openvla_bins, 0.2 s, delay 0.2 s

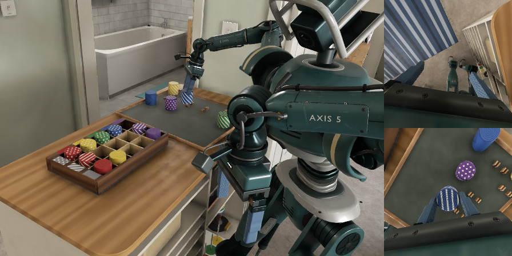R -22 -176 1479, -29 87 39, -25 -46 85, 54. L 80 154 594, -6 89 46, -31 -46 84, 110. Base. Camera 659, 6 -88 -46

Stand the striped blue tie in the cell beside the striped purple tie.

105 141 96 128 128 128 111 128 128 128 128 128 128 255 128 128 128
